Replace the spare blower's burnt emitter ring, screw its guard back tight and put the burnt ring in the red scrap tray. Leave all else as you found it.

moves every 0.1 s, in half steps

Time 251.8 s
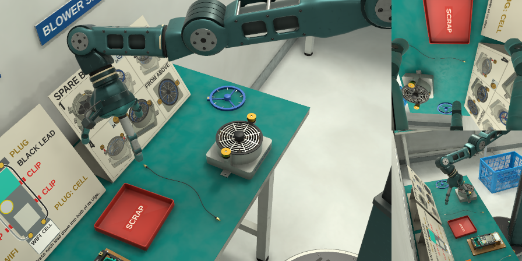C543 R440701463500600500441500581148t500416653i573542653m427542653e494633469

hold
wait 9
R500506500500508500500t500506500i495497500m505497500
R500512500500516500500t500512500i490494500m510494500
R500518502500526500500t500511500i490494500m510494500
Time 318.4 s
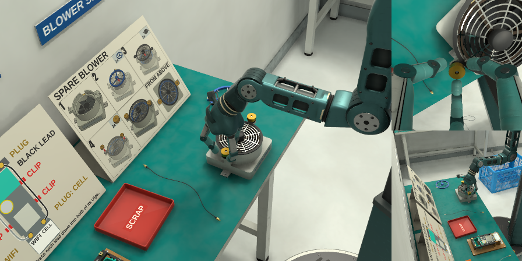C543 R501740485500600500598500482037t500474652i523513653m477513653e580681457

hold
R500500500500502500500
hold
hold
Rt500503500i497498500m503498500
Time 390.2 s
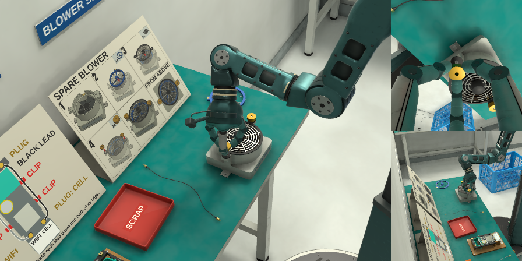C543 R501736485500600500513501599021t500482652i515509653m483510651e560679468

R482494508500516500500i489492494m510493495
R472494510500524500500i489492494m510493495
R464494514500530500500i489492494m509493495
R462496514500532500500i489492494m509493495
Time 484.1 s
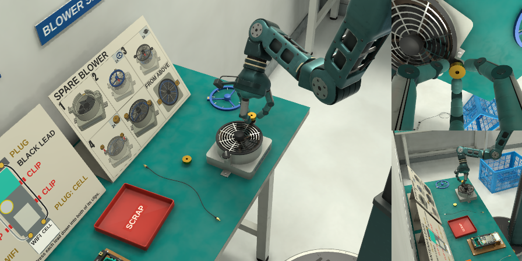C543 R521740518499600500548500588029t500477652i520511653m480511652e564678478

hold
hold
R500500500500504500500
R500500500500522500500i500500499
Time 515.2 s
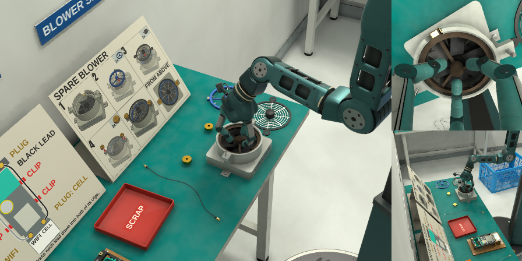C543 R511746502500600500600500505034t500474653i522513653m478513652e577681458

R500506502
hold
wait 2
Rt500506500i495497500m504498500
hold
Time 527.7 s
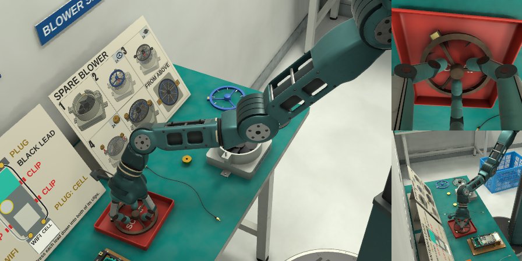C543 R441759449499600500577500564035t500474652i522513652m477513652e520687459

R502464502
R508446512
R516438526
R528446544500502498500
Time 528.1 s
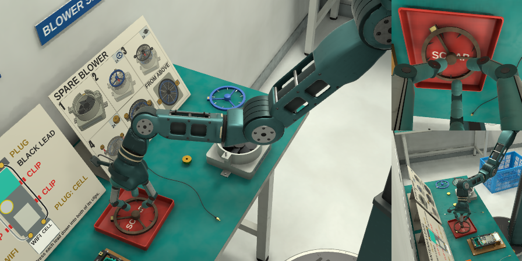C543 R444747452499600500577501564035t500474652i522513652m477513652e523690460

R537462560500504498500
R541478570500504498500
R541488572500504498500
R543496570
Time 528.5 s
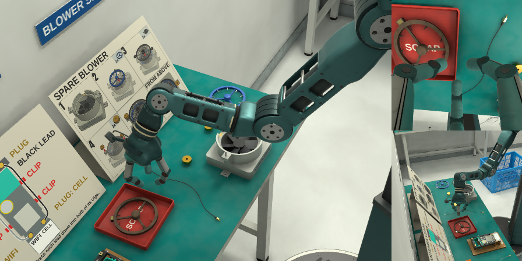C543 R452743467499600500579501562035t500474652i522513652m477513652e530695466

R543500570500502500500
R543500572500504500500
R543500572
R543502572500502498500
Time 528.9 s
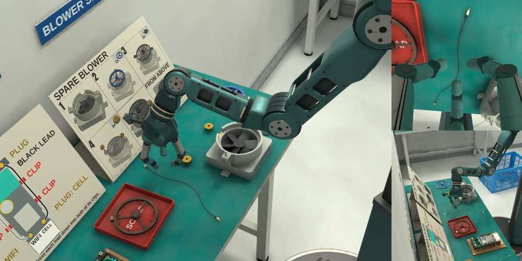C543 R461743482499600500580501560035t500474652i522513652m477513652e536698471

R541502572500502498500
R541502574500504498500
R541500576
R541500576502502500500
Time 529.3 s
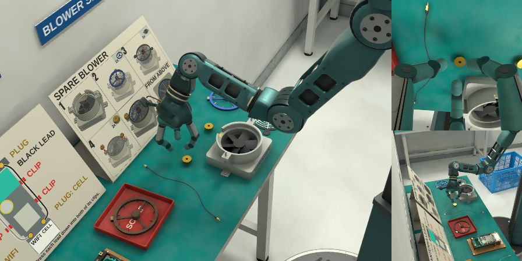C543 R470743498500600499581501559035t500474652i522513652m477513652e541699477

R539502572502502500500
R539502570
R539500572500502498500
R539500574
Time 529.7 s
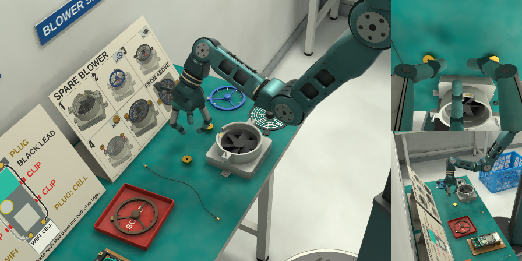C543 R478743514500600500582500558035t500474652i522513652m477513652e544698483

R539502574500502500500
R539502574500504500500
R539502574
R541502572
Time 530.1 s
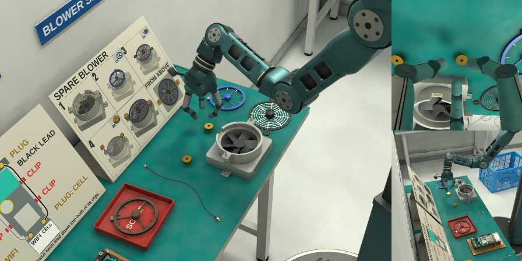C543 R486744529500600499583501556035t500474652i522513652m477513652e545696491

R541502572502502498500
R543500574
R543500574500504500500
R541504574
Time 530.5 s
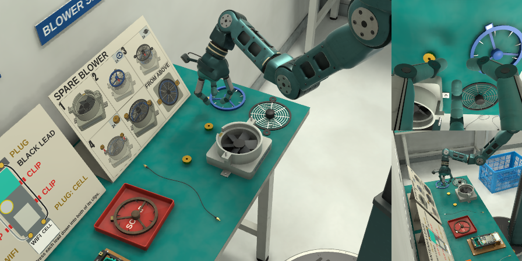C543 R495744545500600499584501554035t500474652i522513652m477513652e547692500

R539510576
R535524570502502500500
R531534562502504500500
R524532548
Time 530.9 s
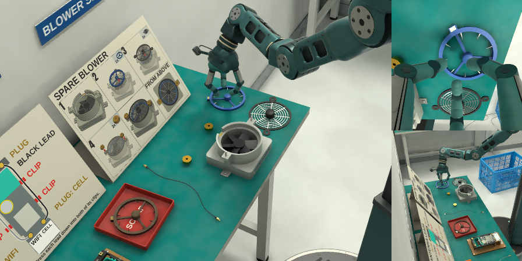C543 R503750559500600499585501553035t500474652i522513652m477513652e548686510

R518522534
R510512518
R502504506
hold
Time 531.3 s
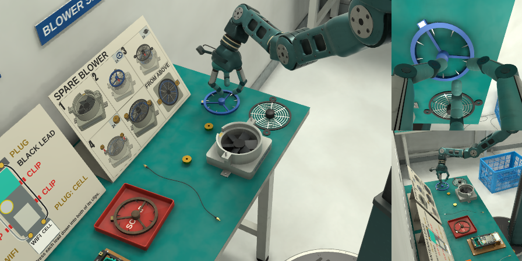C543 R504752563500600500585500553035t500474652i522513652m477513652e549682514

hold
hold
R492502492500502498500
R486504486
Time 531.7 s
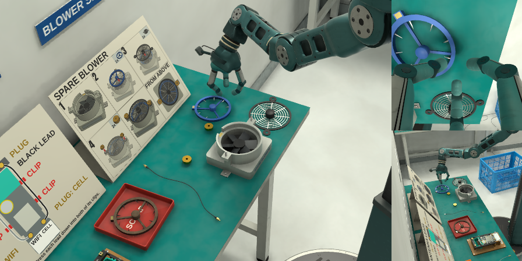C543 R503752562501600500585500552035t500474652i522513652m477513652e548682514

R476504478500504500500
R470504474500506502500
R468504468500506500500
R470502470500504500500
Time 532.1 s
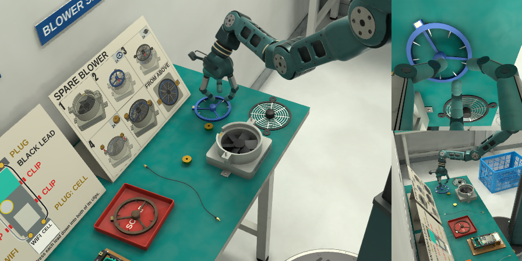C543 R497753556501600500587500549035t500474652i522513652m477513652e546685509

R474502476500504500500
R482502482
R490500490
hold
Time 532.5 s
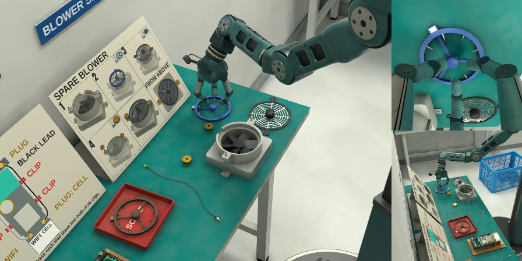C543 R494753553500600500588500547035t500474652i522513652m477513652e545687507

hold
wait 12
R498502498500502500500
R496504496
R494506494500502500500
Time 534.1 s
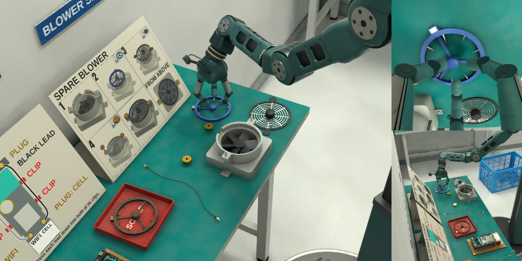C543 R493753552500600500588500547035t500474652i522513652m477513652e545687506

R494506494500502500500
R496508494500502500500
R496510496
R498512498
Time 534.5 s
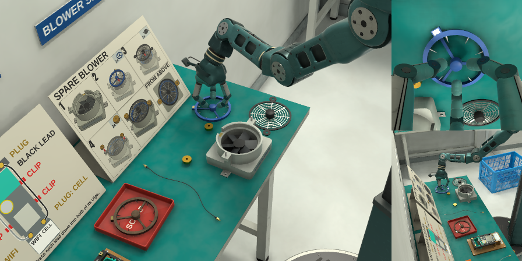C543 R492755551500600500589500546035t500474652i522513652m477513652e544687506

R500510500
R502510500
R500510500
R500512500
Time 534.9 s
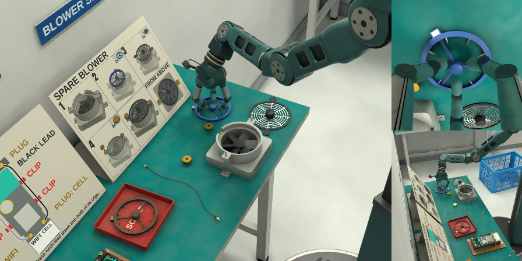C543 R492758551500600500589500546035t500474652i522513652m477513652e544687506

R500512500
R500510500
R500506502
hold
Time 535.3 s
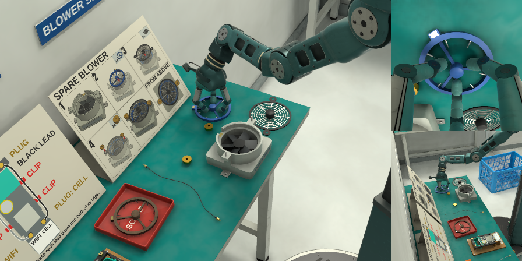C543 R492760551500600500589500546035t500474652i522513652m477513652e544686507

hold
hold
Rt500505500i496498500m503498500
hold
Rt500505500i496498500m504498500
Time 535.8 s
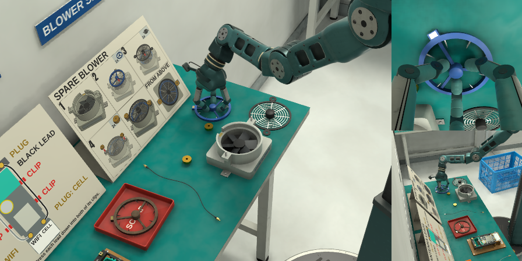C543 R492760551500600500589500546030t500478652i520512652m479512652e544686507

Rt500505500i496498500m504498500
Rt500505500i496498500m504498500
Rt500505500i496498500m504498500
Rt500505500i496498500m504498500
Rt500501500i499499500m501500500
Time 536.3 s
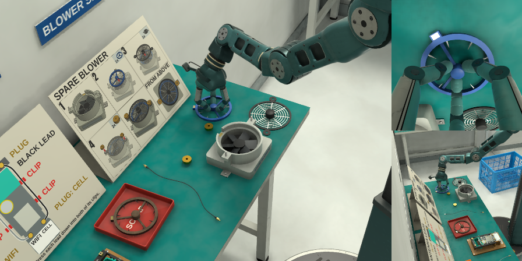C543 R492760551500600500589500546020t500484653i516509653m483510652e544686507

Rt500506497i493496496m507496496
Rt500510494i487492492m513493493
Rt500513493i484491490m516491491
hold
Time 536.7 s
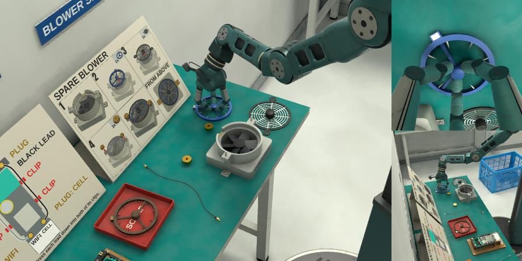C543 R492760551500600500589500546016t500485652i514508652m485509652e544686507

hold
hold
hold
R500488500
R498474500
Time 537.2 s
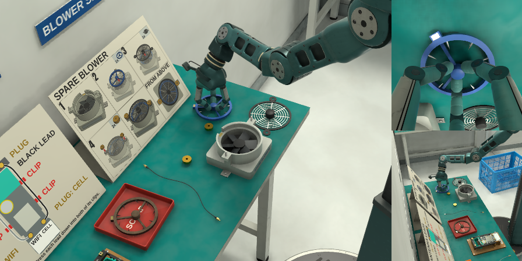C543 R492758551500600500589500546016t500485652i514508652m485509652e544686506

R500460500
R500450498
R502446494500502500500
R504446488500504500500
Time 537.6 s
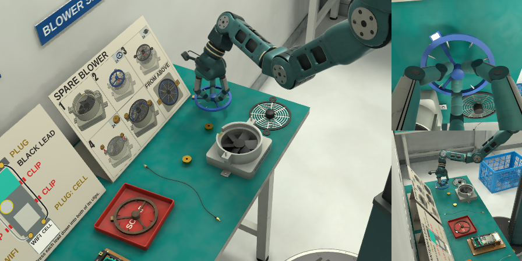C543 R492748551500600500589500545016t500485652i514508652m485509652e545688504

R508448482500508500500
R510454478500508500500
R512458472500510500500
R514464466498512500500
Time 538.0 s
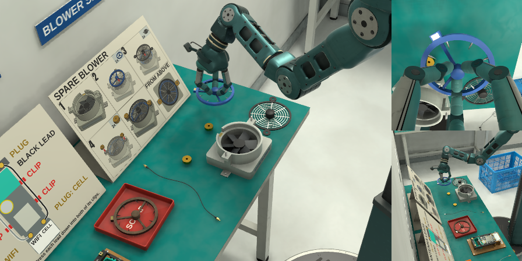C543 R495738545500600501592500539016t500485652i514508652m485509652e548693500

R516474458498514500500
R518484454500514500500
R520490450500514500500
R520492448498512498500
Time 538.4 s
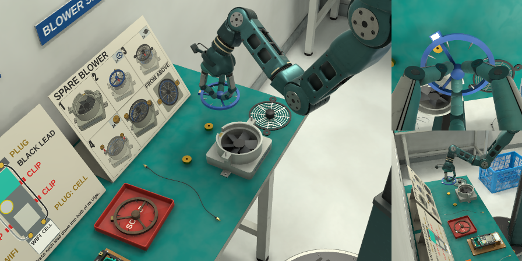C543 R499734535499600500596501529016t500485652i514508652m485509652e552698491

R517494446498512498500
R518496448500514500500
R518496448500514500500
R518496448500512500500
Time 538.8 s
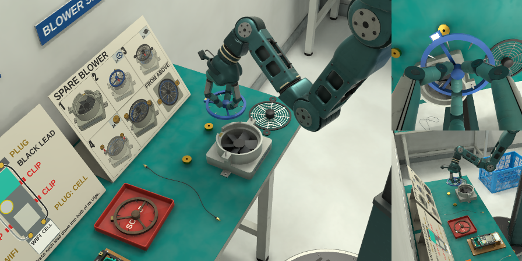C543 R503733524500600500598500519016t500485652i514508652m485509652e557703482

R518496448500512500500
R518496450500512500500
R520496450498510500500
R520498450498510498500
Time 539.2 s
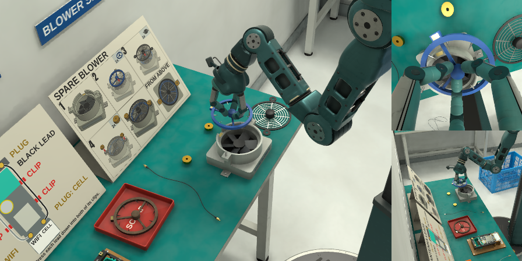C543 R507732513499600500599501511016t500485652i514508652m485509652e563707474

R520502450500510498500
R520508452500508500500
R516522460498506500500
R512532470498506500500i485492492
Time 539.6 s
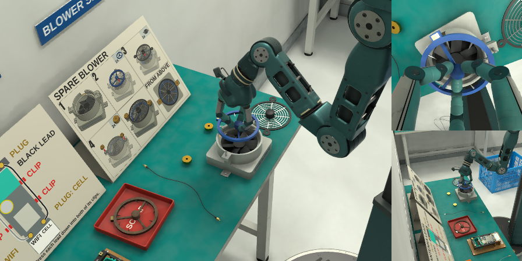C543 R510734504500600500600500506016t500485652i514508652m485509652e569708465

R508534482
R504530494
R500518500
R500506500
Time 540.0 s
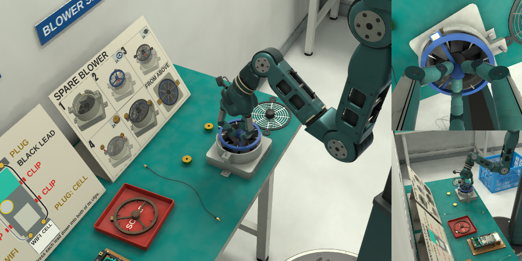C543 R511740502500600499600500504016t500485652i514508652m485509652e573709462

hold
hold
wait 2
R498498502
hold
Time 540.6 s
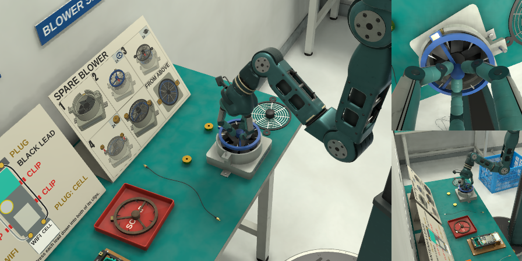C543 R511740502500600500600500504016t500485652i514508652m485509652e573709462

hold
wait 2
R500502498502500500500
hold
R502502496
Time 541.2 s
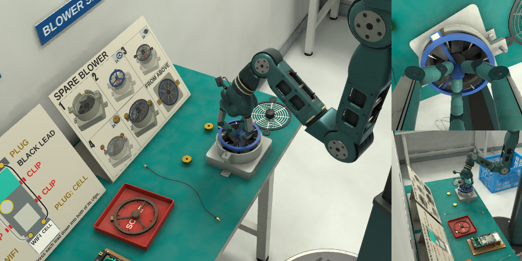C543 R511741502500600500600500504016t500485652i514508652m485509652e573709462

R502502498
R500504498
R500504498
hold
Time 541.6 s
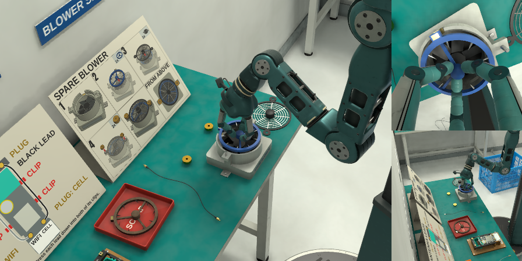C543 R511741502500600500600500504016t500485652i514508652m485509652e574709461

R500502498
hold
Ri485493492m516491491
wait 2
R502500500
